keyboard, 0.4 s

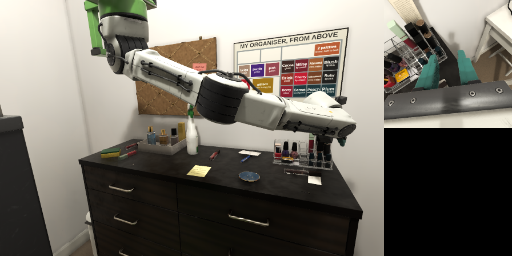R 502 217 667, 61 61 50, 63 0 -78, 36. Base. Camera 361, -1 22 98, 100 5 0

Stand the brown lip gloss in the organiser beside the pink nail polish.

> d18 f26 s48 k9 e24 j19
